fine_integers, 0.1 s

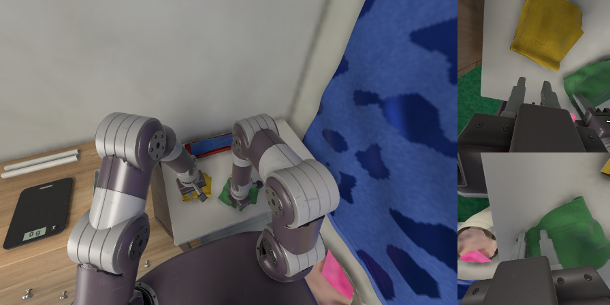R 319 -180 14, 3 0 -100, 97 22 3, 23. L 386 -18 110, 5 -3 -100, 8 -100 3, 30. Base. Head -20 52. Camera 12 -25 826, 58 -21 -79, -34 -94 0
31885,-18009,1433,19460,24329,364,2321,38628,-1825,11038,31099,1222,732,2967,0,0,0,-3497,9079

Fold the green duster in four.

31543,-18073,817,19553,24446,142,1821,38665,-1866,11018,31108,1222,726,2967,2,-5,1,-3493,9078
